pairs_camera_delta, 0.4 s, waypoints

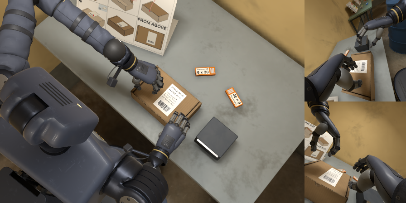R 75 70 1216, 24 -37 90, 47 -76 -44, 40, tips 15 19 124, 21 74 126, 4 74 126, -13 75 122, -28 77 110. L -20 -45 1240, 2 43 90, -97 -19 12, 40, tips 15 -19 125, 21 -74 125, 4 -74 125, -12 -75 121, -28 -77 109. Base. Camera 1332, 0 -33 -94

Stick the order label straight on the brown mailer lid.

done
